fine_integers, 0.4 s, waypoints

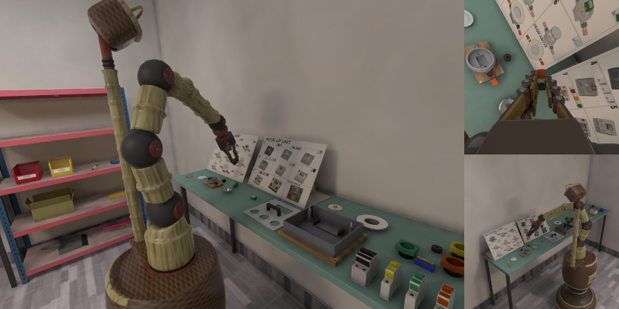R 541 284 169, 52 26 -81, 81 -45 37, 14. Base. Camera -177 -697 484, 57 79 -23, 80 -60 -7
54125,28371,16876,24519,16069,9314,1433,0,0,0

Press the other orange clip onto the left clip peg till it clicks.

49079,42325,14886,23743,19746,5948,652,-1,11,2
